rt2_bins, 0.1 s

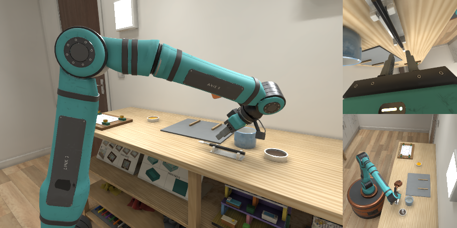R 625 -161 919, -9 69 -72, -99 -14 -1, 31. Base. Camera 36 -621 1180, 58 78 -23, 80 -60 -2

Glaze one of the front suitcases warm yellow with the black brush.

0 128 127 127 129 127 128 183 128 128 128
